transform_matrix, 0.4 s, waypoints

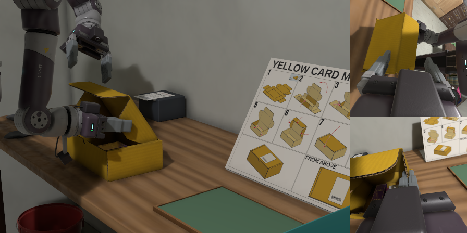R 439 -70 128, 98 -2 -22, -2 -100 0, 6. L 441 105 235, -35 -70 -63, -88 1 47, 94. Base. Camera -161 -1139 475, 55 79 -26, 82 -57 -1
right matrix: 0.216 -0.018 0.976 0.439 -0.004 -1.000 -0.018 -0.070 0.976 0.000 -0.216 0.128; gripper: 0.006
left matrix: 0.320 -0.881 -0.349 0.441 -0.718 0.015 -0.696 0.105 0.618 0.473 -0.628 0.235; gripper: 0.094
base: 0.000 0.000 0.000

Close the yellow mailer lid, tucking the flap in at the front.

right matrix: 0.217 -0.019 0.976 0.439 -0.004 -1.000 -0.018 -0.071 0.976 0.000 -0.217 0.128; gripper: 0.004
left matrix: 0.304 -0.892 -0.333 0.449 -0.713 0.018 -0.701 0.053 0.632 0.451 -0.630 0.191; gripper: 0.084
